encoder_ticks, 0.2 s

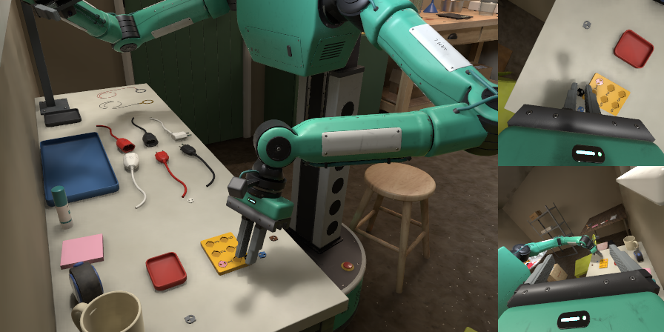R joints 64 34 -44 87 -44 67 -40, 624 -66 429, -17 98 -7, 94 14 -31, 110. L joints 30 65 -43 108 -127 73 44, 560 422 48, 32 4 -95, 14 -99 1, 15. Torso joints 643. Camera 898 854 527, -55 -69 -48, -79 62 1
2772,2433,1550,3039,1550,2813,1591,110,2390,2785,1557,3282,605,2882,2554,15,643

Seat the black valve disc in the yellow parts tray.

2772,2434,1550,3039,1550,2813,1591,110,2415,2721,1555,3288,532,2990,2734,12,643
